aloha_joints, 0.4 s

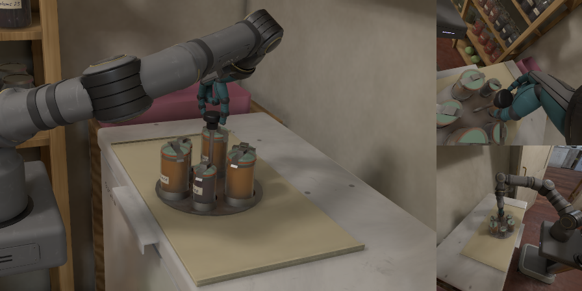R joints -134 -70 -89 71 -35 90 -78, 500 58 178, 0 1 -100, -30 96 0, 31, tips 13 9 105, 12 70 105, 5 36 62. Torso joints 553. Base. Camera 71 -927 562, 38 84 -39, 92 -39 5
[-2.342, -1.226, -1.545, 1.246, -0.611, 1.570, -1.357, 0.39, 0.013, 0.009, 0.105, 0.012, 0.070, 0.105, 0.005, 0.036, 0.062, 0.553, 0.000, 0.000, 0.000]

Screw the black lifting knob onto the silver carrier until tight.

[-2.333, -1.221, -1.545, 1.258, -0.611, 1.556, -1.337, 0.19, 0.013, 0.021, 0.105, 0.013, 0.058, 0.105, 0.005, 0.036, 0.062, 0.553, 0.000, 0.000, 0.000]
